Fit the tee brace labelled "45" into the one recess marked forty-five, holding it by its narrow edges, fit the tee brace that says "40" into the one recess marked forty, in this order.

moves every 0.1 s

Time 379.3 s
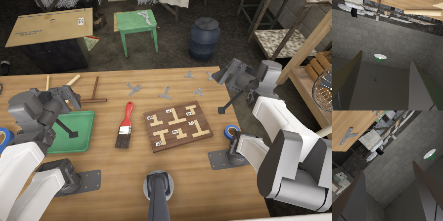C556 R555627378465531589416448485075 L407628355490527596401506488075

hold
R498502502497500499500
R496506505492499497460
R492511509484498494460
R488516512478497490463
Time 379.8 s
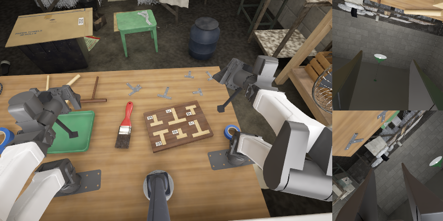C556 R554629380465542584414449490032 L407628355490527596401506488075

R484520513473495485500
R482524511470493480500
R481526509469491476500
R481527506469489474500
R482526503472488474500
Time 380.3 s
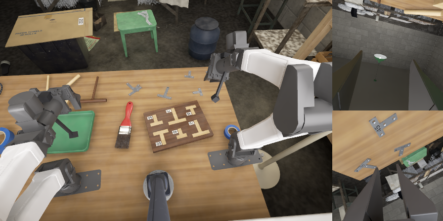C556 R546639384477582553403475497027 L407628355490527596401506488075

R484524501475487476500
R488520500480488479500
R491517500484490483500
R494513500489493488500
R496510500493496493500
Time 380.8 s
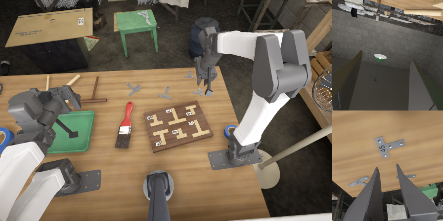C556 R542647384495596528401499486027 L407628355490527596401506488075

hold
R499503501
R499501501
hold
hold
R500505503499498499500
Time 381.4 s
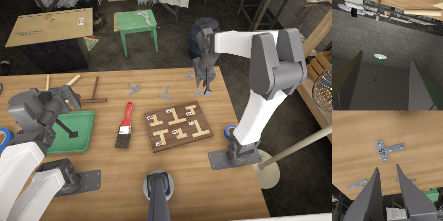C556 R541648384496596526401500485027 L407628355490527596401506488075

R501514506499497497500
R501521507498496497500
R503523508499496497500
R502520506499496497500
R501515503
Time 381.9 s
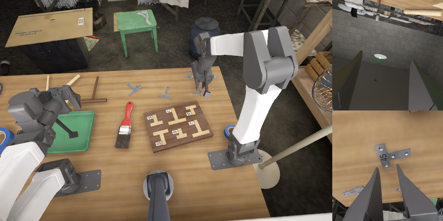C556 R542655387498597524402503480027 L407628355490527596401506488075

R502511501
R501508499
hold
hold
R501507499499500499473
hold
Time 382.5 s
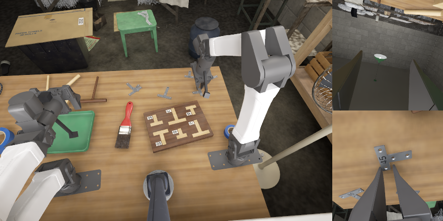C556 R541656387498597524402503480012 L407628355490527596401506488075

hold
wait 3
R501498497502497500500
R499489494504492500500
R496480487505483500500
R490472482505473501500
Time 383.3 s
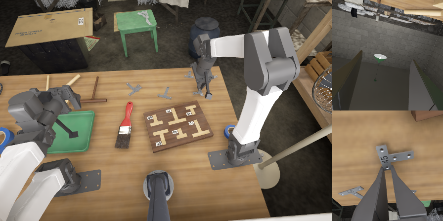C556 R541654385496596526404503472012 L407628355490527596401506488075

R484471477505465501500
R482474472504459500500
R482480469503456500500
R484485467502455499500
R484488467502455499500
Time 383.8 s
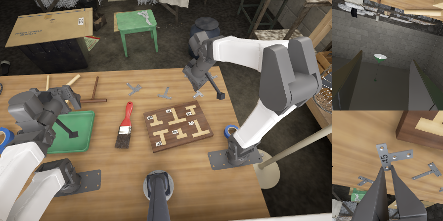C556 R534644374480595524436506424012 L407628355490527596401506488075

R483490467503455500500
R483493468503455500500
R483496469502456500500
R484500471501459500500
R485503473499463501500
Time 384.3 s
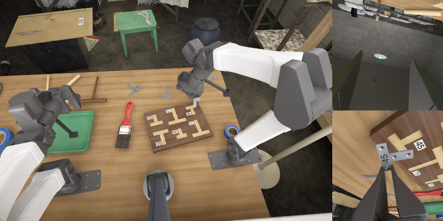C556 R527641361468594510495509401012 L407628355490527596401506488075

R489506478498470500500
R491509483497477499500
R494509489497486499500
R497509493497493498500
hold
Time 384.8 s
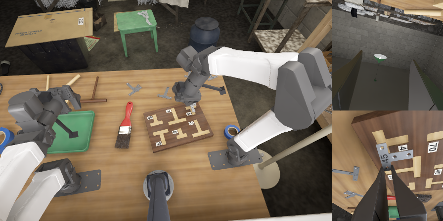C556 R523644355468595497526506404012 L407628355490527596401506488075

hold
hold
R500506499500498496500
R500509501501497492500
R500512503503496489500
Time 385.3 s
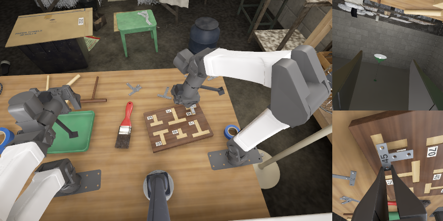C556 R523646355474596496528504404012 L407628355490527596401506488075

R499510506504497489500
R498508506504498491500
R498506505503498494500
R498505503
hold
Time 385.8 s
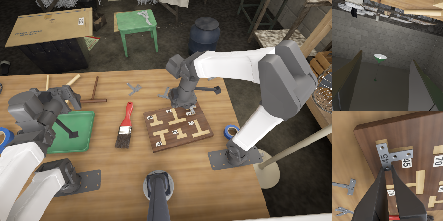C556 R523650356484599499532504405012 L407628355490527596401506488075

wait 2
R501502501500501498500
R502503500499502498500
R502503500499501498500
R500503500499499499500
R499502500500498499500
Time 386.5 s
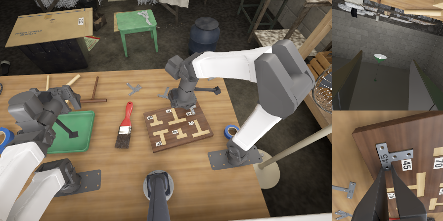C556 R524651356486599498531503405012 L407628355490527596401506488075

R500502501
R501502501500499499500
hold
hold
R500501501500500499510
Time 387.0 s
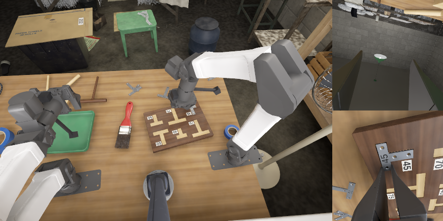C556 R524651356486599498532503405012 L407628355490527596401506488075

R500501500500500499509
R500501500
hold
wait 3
R502492500503500502504 L506502506494503499500
R505483502506502505513 L514505514487506499460
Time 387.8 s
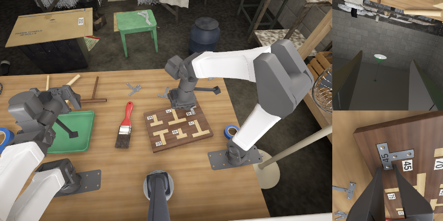C556 R524650356486599499532503405025 L408629355491529595401506489075

R514472505510506508500 L525507526478511499460
R527466510513511510509 L536510535471515500463
R542465513514517510500 L547515542465518502500
R553468514514522509509 L555518546463519504500
R561474512512526507500 L561520546464520506500
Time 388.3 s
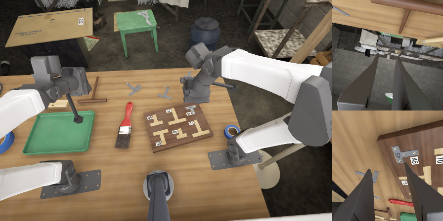C556 R536637361474594521512524404052 L423632370509565576400505508027

R564479509511527505509 L563522543467520507500
R561483505509526503500 L566525538470520509500
R555487502507524502509 L568526533473519509500
R545491500505520502500 L565526526477518510500
R535495498503515501500 L559524519481516509500
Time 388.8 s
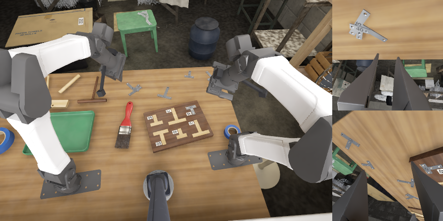C556 R560629365482589543475538411070 L450640387516590540406502534027

R523498497501510500500 L549522511485513508500
R513499498500506500500 L538519506489510506500
R506500498 L524515502493507504500
L514510501
L506506501498502502500
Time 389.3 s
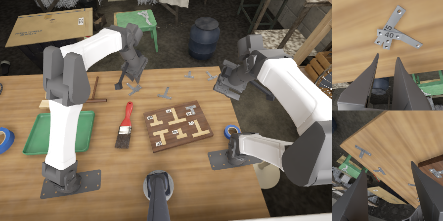C556 R566629364486588545467539414070 L465647390513596524411500546027

hold
hold
hold
L501510500499499501496
L502518501
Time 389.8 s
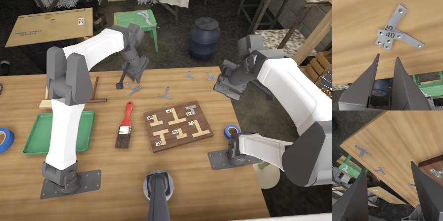C556 R566629364486588545467539414070 L466648391512597523411500546023

L502523501498498502500
L502523500498498502500
L501520499
L501515500499499501500
L501510500
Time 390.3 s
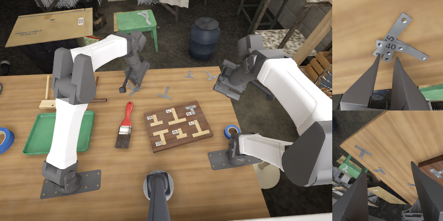C556 R566629364486588545467539414070 L466655391510597522410499544023

hold
L501507500
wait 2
L501506500500500500477
L501505500
hold
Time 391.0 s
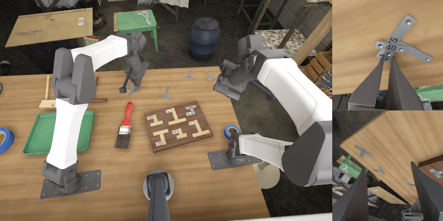C556 R566629364486588545467539414070 L466655391510597522410500544012

L501505499
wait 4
L503495496501498500500
L508485492502497500500
L518475481502493499500
L529468471503489499500
L539468458502484499500
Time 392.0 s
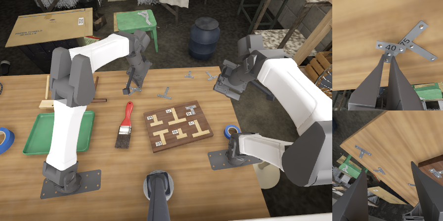C556 R566629364486588545467539414070 L471650386509597524407499538012

L546472449502481499500
L548479442501479499500
L547485438500479500500
L546489436501479500500
L545492434502479500500
